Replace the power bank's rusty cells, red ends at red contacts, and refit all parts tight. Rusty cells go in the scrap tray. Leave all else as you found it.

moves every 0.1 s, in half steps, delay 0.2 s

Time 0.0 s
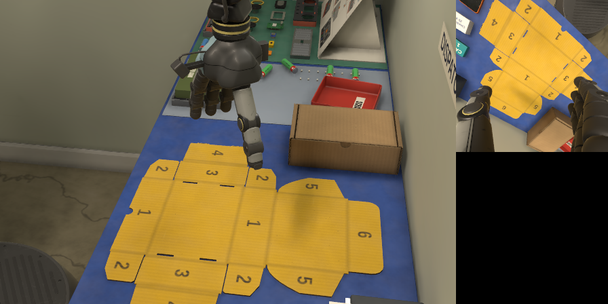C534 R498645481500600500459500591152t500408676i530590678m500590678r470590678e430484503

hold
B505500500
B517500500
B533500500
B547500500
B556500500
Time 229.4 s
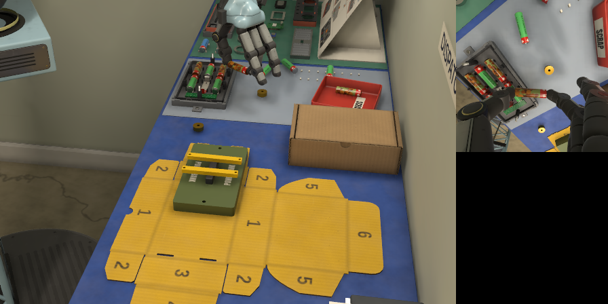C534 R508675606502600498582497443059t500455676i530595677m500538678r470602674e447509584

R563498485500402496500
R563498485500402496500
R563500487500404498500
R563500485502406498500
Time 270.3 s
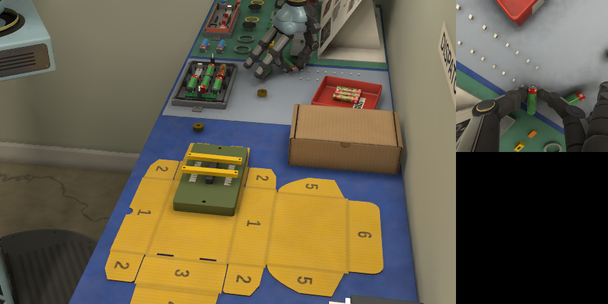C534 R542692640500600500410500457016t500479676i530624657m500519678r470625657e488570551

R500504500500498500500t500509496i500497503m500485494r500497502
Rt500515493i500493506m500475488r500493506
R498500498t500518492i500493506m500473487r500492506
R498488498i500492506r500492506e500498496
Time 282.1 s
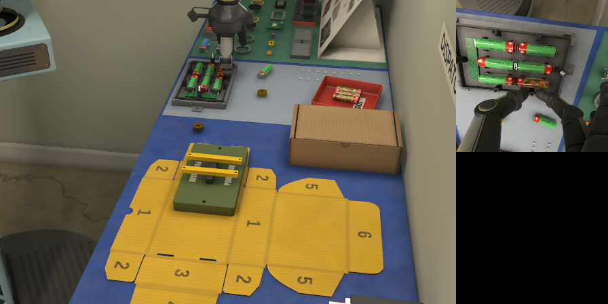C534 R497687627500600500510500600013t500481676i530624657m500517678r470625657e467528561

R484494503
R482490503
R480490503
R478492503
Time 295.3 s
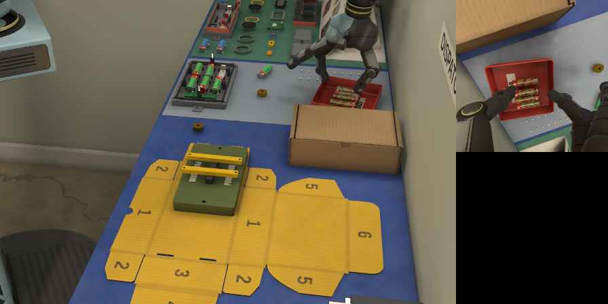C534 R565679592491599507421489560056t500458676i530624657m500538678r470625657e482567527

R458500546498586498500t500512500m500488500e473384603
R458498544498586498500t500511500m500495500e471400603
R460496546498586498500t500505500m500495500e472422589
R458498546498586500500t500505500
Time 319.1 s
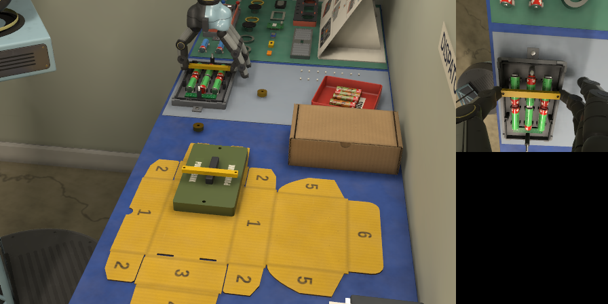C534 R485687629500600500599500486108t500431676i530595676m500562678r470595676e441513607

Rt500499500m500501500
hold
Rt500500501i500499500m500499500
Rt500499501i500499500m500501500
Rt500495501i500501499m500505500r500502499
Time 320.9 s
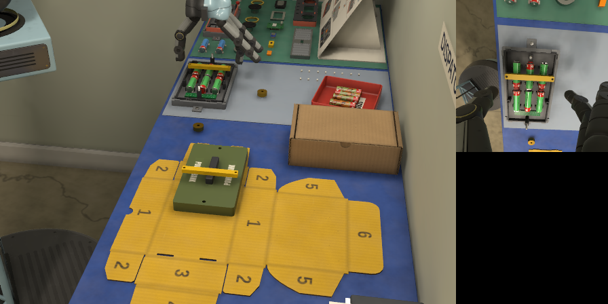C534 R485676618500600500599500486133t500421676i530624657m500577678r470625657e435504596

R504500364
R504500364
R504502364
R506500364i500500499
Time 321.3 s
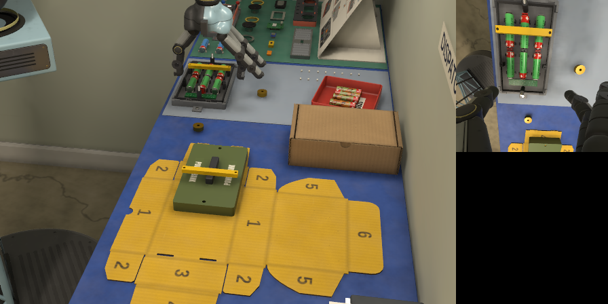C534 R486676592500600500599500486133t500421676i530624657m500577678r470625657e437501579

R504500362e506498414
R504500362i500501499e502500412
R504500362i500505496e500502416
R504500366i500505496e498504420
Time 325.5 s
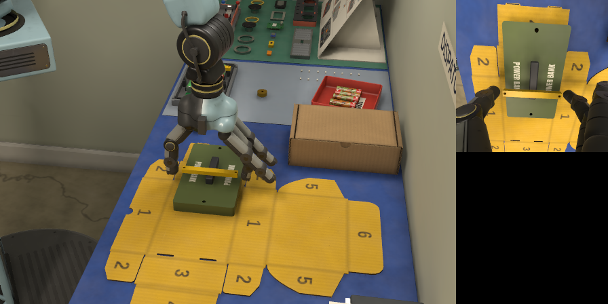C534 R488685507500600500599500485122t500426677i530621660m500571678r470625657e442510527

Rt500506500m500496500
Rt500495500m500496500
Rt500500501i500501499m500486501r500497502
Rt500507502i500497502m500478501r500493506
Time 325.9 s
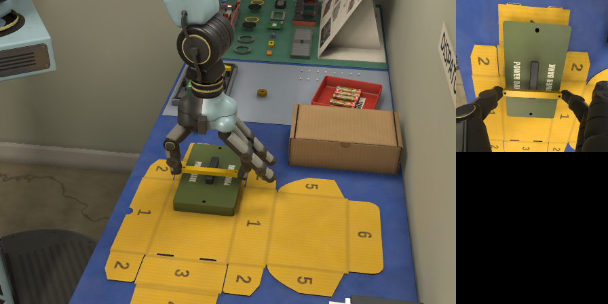C534 R488684507500600500599500486112t500431676i530621660m500567678r470625657e442510527

R500498500t500513501i500493505m500480500r500493506
R500486500t500518501i500493505m500478499r500492506
R500472502t500519501i500496503r500492506
R498460510500502500500i500499501r500492506
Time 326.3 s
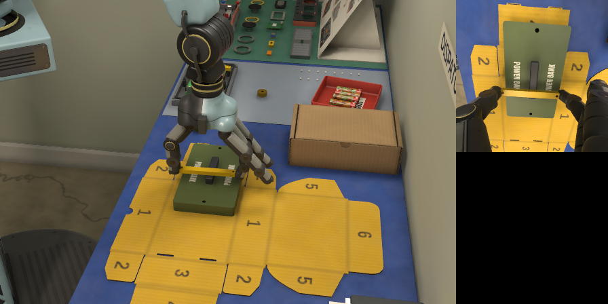C534 R488684507500600500599500486109t500429676i530610669m500561679r470617663e441510527

R497460524t500516501r500492505
R496472552i500501499m500477499r500492505
R494488582r500493504
R493498612r500492504
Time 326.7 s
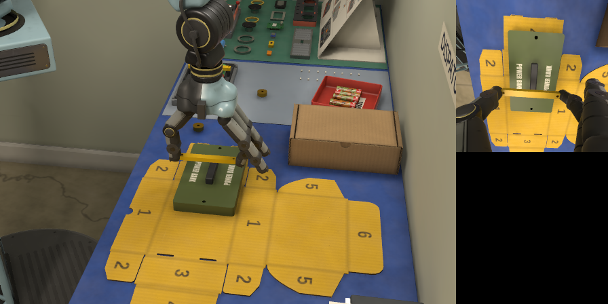C534 R487676512500600500599500485109t500430676i530608670m500562679r470607670e437505532

R494502630i500497502r500493504
R492500638i500495503r500494503
R490500639r500495502
R490500639i500498501
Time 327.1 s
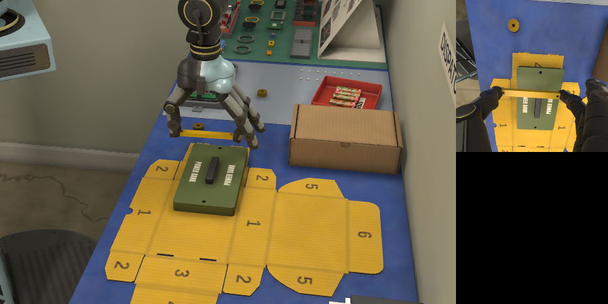C534 R486676536500600500599500485109t500430676i530606671m500562679r470599675e438502547

R490500639i500498501r500497501
R492500638
R492500638
R492500638t500516501i500498501
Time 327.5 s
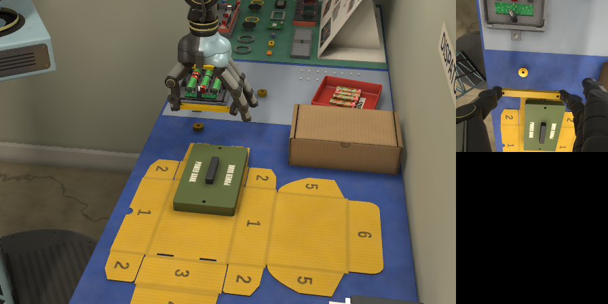C534 R484676564500600499599500485109t500430676i530603673m500562678r470595676e438501565

R490500639
R490500637
R492500632
R493510612
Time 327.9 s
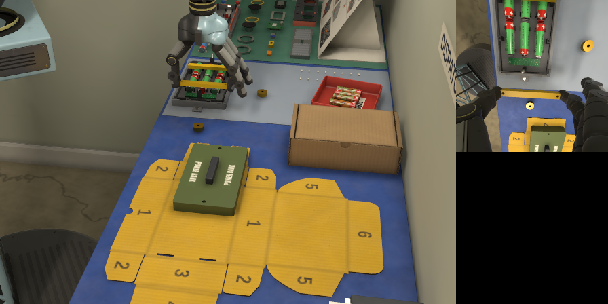C534 R482676591500600499599500485109t500430676i530601674m500562678r470595676e436501583

R494520586i500498501
R496534552
R499538526
R498528508
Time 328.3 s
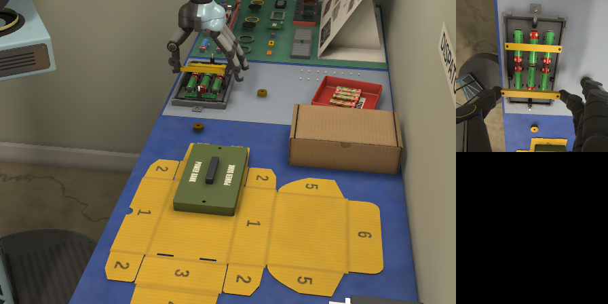C534 R482680610500600499599500485109t500430676i530600675m500562678r470595676e437505595

hold
hold
R500500500
hold
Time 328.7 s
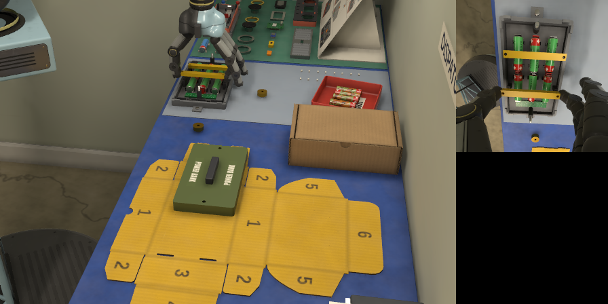C534 R481683611500600499599500485109t500430676i530599675m500562678r470595676e440507597

hold
hold
hold
hold
R504504498t500524500m500465496r500501500
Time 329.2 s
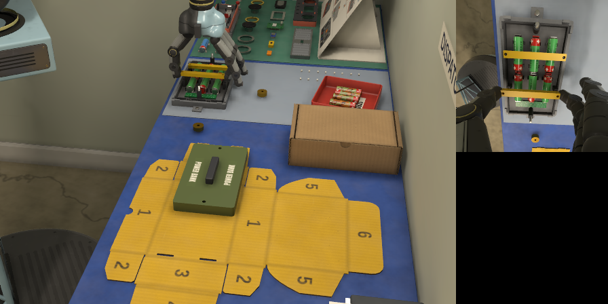C534 R481684611500600500599500485109t500430676i530599675m500562678r470595676e440507597

R506508498500498500500t500529499m500458494
R506512498t500530500
R502514500i500499500m500458494r500499500
R500516500
R500516500
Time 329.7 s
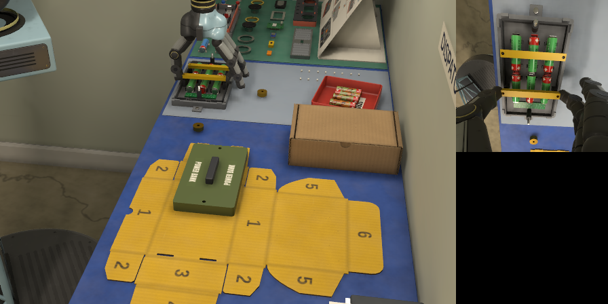C534 R482686610500600500599500486108t500431676i530599675m500562678r470596676e442509597

R500514500i500497501
hold
hold
R500506500t500514501m500479500
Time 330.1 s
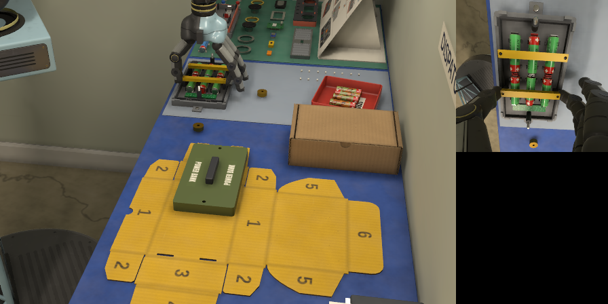C534 R482687611500600500599500486108t500430676i530596676m500561678r470595676e443510597

Rt500501500i500502499m500500501
Rt500499500m500501500
hold
Rt500500501i500501500
Rt500500501m500501500
Rt500495501i500502499m500505500r500502499
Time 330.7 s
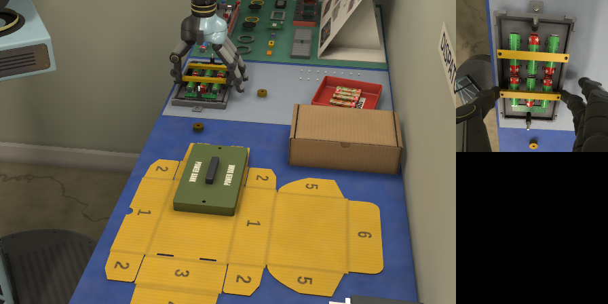C534 R482688611500600500599500486112t500428676i530598675m500564678r470595676e444510597

Rt500489500i500514492m500512500r500515492
Rt500489500i500516490m500513500r500520489
Rt500493499i500516490m500508500r500520488
R500498500i500515489r500516489
Rt500501500i500511491r500511492
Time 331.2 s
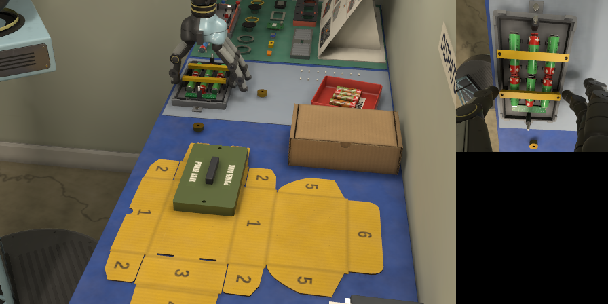C534 R482688611500600500599500486134t500418677i530610668m500575678r470610668e444510597

R500488500t500502500i500507494r500507494
R500472500t500503500i500504497
R500458500t500503500r500503497
R498456498
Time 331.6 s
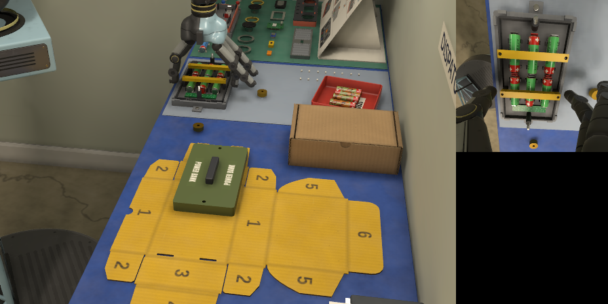C534 R482687611500600500599500486135t500418676i530623658m500576678r470622659e442508597

R500468500t500502500r500504496
R500484500i500502498
Rr500504496
hold
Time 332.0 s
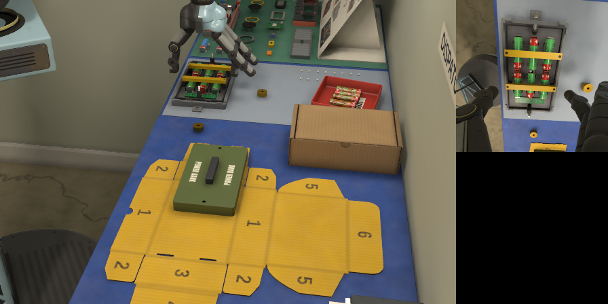C534 R482679611500600500599500486132t500421676i530623659m500576678r470622660e436504595

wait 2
Rr500503498
Rt500497500i500498502m500502500r500498501
Rt500493500i500489508m500507500r500487509
Rt500490500i500477515m500511500r500475516
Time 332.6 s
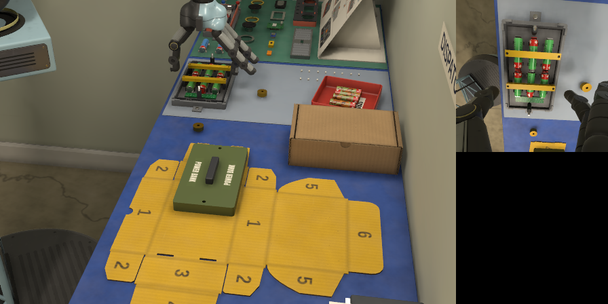C534 R482679611500600500599500486131t500422676i530623659m500576678r470623659e437504595

Rt500491500i500472516m500511500r500472516
Rt500495501m500507500
Rt500495499i500490503
Rm500501500r500496502
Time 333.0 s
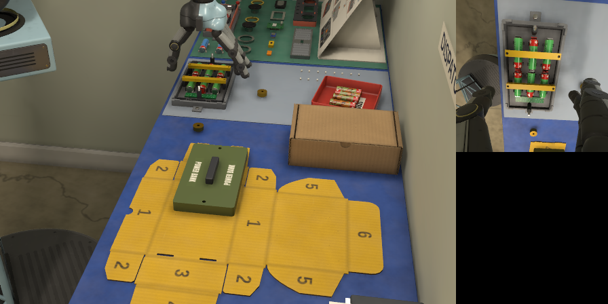C534 R482679611500600500599500486152t500411676i530596677m500589678r470597675e437504595

Rt500497499
hold
hold
hold
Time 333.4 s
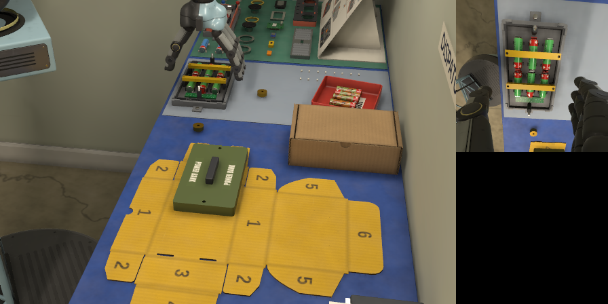C534 R482679611500600500599500486152t500407676i530591678m500591678r470591678e437504595

hold
R502490490t500504500i500496500m500496500r500496500
R503482478t500506500i500495500m500495500r500495500
R504482450i500495500m500495500r500495500
R507492422t500504500i500496500m500496500r500496500
R509500393t500502501i500499500m500499500r500499500
R511502377t500511504i500494502m500495502r500495502
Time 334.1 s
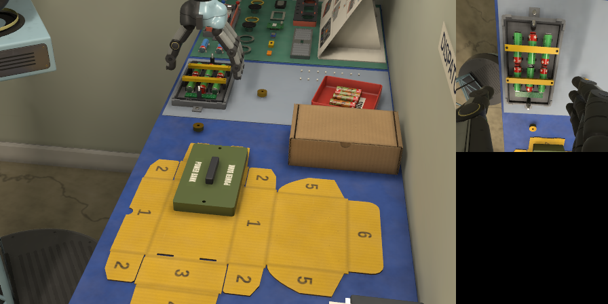C534 R483676604500600500599500486149t500413676i530585678m500585678r470585678e436502589

R510500371t500502500i500499500m500499500r500499500
R510500369t500506502i500496501m500497501r500496501
R510500371t500513502i500493501m500493501r500493501
R510500371t500497498i500502499m500502499r500502499
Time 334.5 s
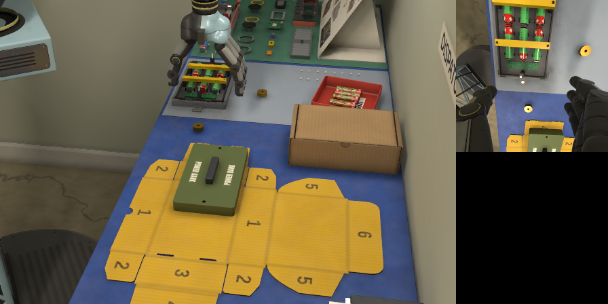C534 R485676580500600500599500486140t500418678i530581679m500582679r470581679e438501573

R510500371t500503500i500499500m500499500r500499500e502502414
R510500369t500491497i500505498m500504498r500505498
R510500369i500503499
R510500371500502500500
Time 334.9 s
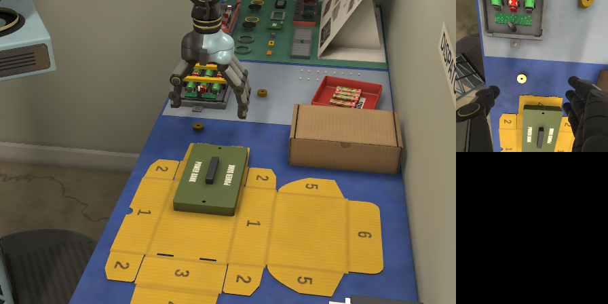C534 R487677554500600500599500486136t500421678i530580679m500580679r470580679e439502555

R510500373r500501500
R510500375m500501500
R509500391
R508504414
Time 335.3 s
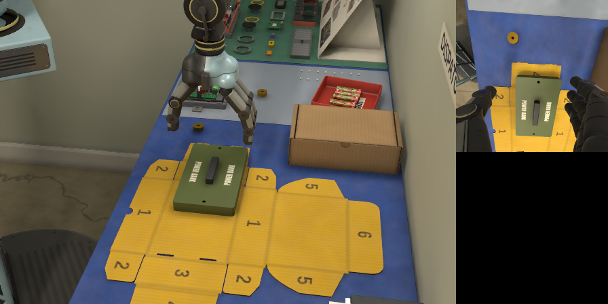C534 R489677529500600501599500485143t500416676i530582678m500582678r470583678e438504539

R506514446
R503522470
hold
R500506498
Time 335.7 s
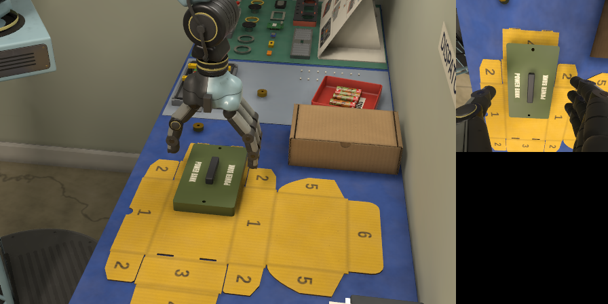C534 R490678513500600501599501485144t500415676i530582678m500583678r470583678e439507531

hold
hold
hold
R500500500
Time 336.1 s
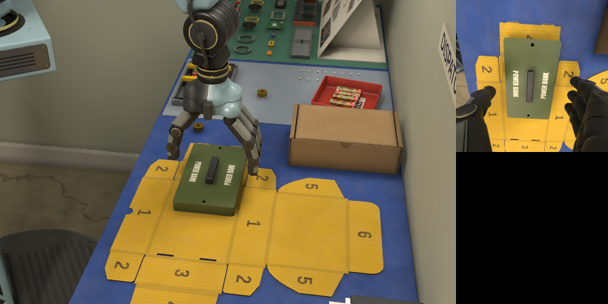C534 R490680513500600501599500485144t500415676i530582678m500583678r470583678e440508531

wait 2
R500518500
R500534500
R500544500
R500540500
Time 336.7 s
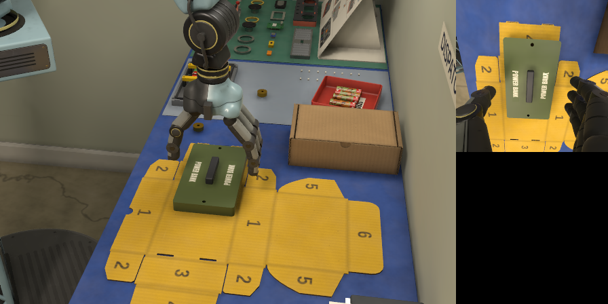C534 R490682513500600500599500485144t500415676i530582678m500583678r470583678e442510531

R498534500498500498500
R498528500
R500516500
R500506500
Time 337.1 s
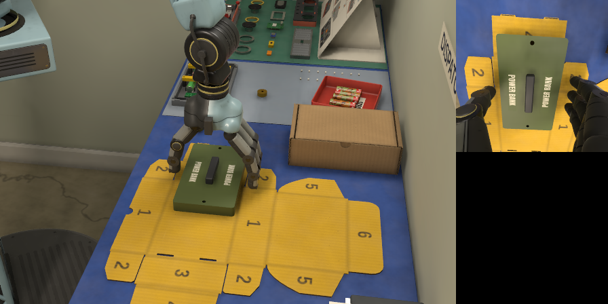C534 R490690512500600500599500485144t500415676i530582678m500583678r470583678e447514529

hold
hold
Rt500504500i500497500m500496500r500497500
Rt500507500i500493500m500493500r500493500
Rt500510500i500490500m500490500r500490500
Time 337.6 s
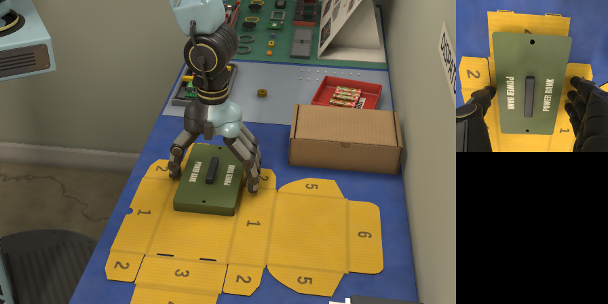C534 R490691512500600500599500485143t500416676i530582678m500582678r470582678e448515529

Rt500510500i500489500m500489500r500490500
Ri500489500m500489500r500490500
Rt500506500i500489500m500489500r500489500
Rt500498500i500499500m500499500r500501500
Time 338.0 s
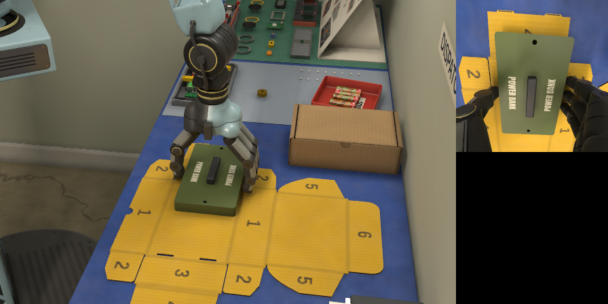C534 R490691512500600500599500485120t500426676i530570678m500570678r470570678e448515529

Rt500503502i500499501m500499501r500501501
Rt500510503i500498501m500498501r500499501
Rt500513503i500494501m500494501r500494501
Rt500514501i500490500m500489500r500490500
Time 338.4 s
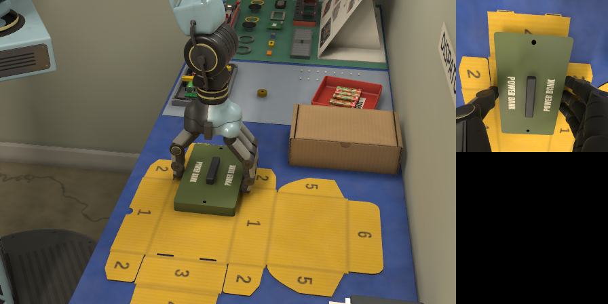C534 R490691512500600500599500485119t500426677i530568678m500568678r470569679e448515529

Ri500489501
R500492500t500513501
R500476500t500515501r500493500
R498452502i500492500r500494500
R498430504
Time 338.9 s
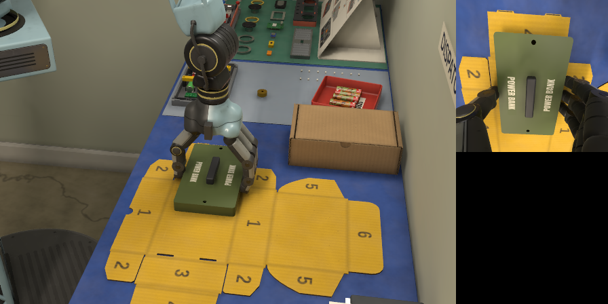C534 R490690512500600500599500485117t500425676i530566678m500566678r470565679e447513530

R499424516
R498438538
R495464572
R495484604
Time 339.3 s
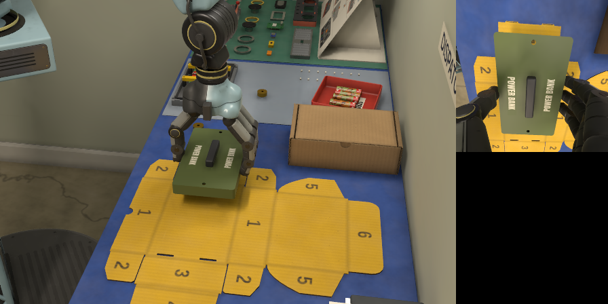C534 R490677514501600500599499485117t500426676i530566678m500566678r470566678e438505535

R492496628
R490500639
R490502641
R492500642
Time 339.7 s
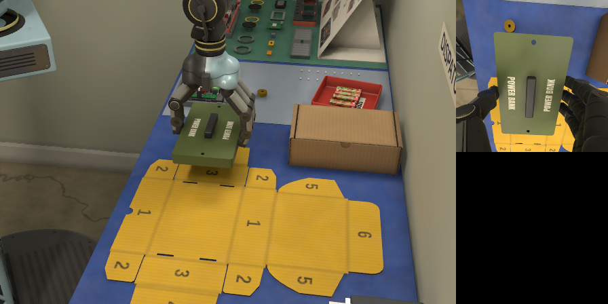C534 R489674535501600499599499485117t500426676i530566678m500566678r470566678e437501550

R490500643
R490498643
R488500641
R490500641
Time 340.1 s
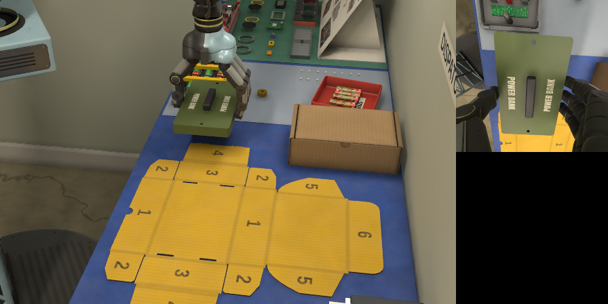C534 R487674564500600499599499485117t500426676i530566678m500566678r470566678e437500568

R490500641
R490498641
R492498634
R493500622504498500500
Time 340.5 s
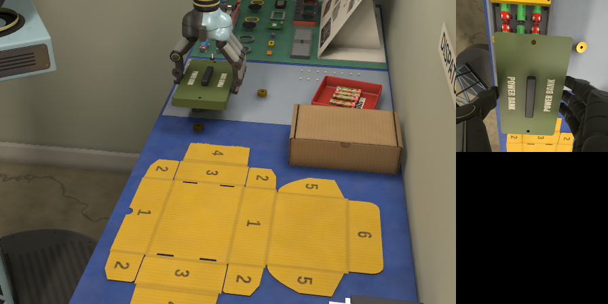C534 R485674592500600499599500485117t500426676i530566678m500566678r470566678e435501585

R494504596
R495508562502500500500
R497508532
hold
